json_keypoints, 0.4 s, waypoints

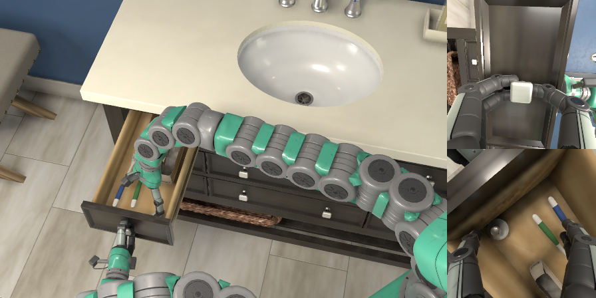R 740 205 66, -2 27 -96, 99 15 3, 126, tips 0 -75 145, 12 74 146, -12 74 146. L 700 280 51, 80 -59 -7, 6 -4 100, 9, tips 0 16 128, 12 -12 132, -12 -9 129. Camera -120 448 1595, 48 -28 -83, -54 -84 -2
{"right": {"points": [742.4, 172.9, 181.7, 668.3, 193.9, 64.2, 812.6, 216.3, 68.0], "thumb": [0.0, -75.1, 145.1], "index": [11.5, 74.0, 146.4], "middle": [-11.5, 74.0, 146.4]}, "left": {"points": [603.8, 351.7, 59.7, 700.7, 279.8, 65.7, 699.1, 281.0, 36.5], "thumb": [0.0, 15.9, 128.1], "index": [11.5, -12.3, 132.4], "middle": [-11.5, -8.6, 128.9]}}

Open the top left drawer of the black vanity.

{"right": {"points": [741.3, 172.6, 151.4, 667.4, 193.7, 33.8, 811.7, 216.1, 37.9], "thumb": [0.0, -75.0, 145.1], "index": [11.5, 73.8, 146.5], "middle": [-11.5, 73.8, 146.5]}, "left": {"points": [602.7, 349.8, 59.9, 699.9, 278.8, 59.9, 698.6, 279.8, 40.0], "thumb": [0.0, 1.0, 119.9], "index": [11.5, 1.9, 123.4], "middle": [-11.5, 2.2, 123.8]}}
